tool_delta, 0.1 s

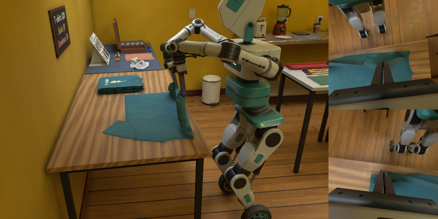R 70 639 1870, 26 97 3, 13 0 -99, 4. L 96 542 1424, 13 99 1, 12 0 -99, 5. Base. Camera 734, -1 41 91, 100 2 0

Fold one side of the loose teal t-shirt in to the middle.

R510506503501500498496 L518507501501500498501 B514500491
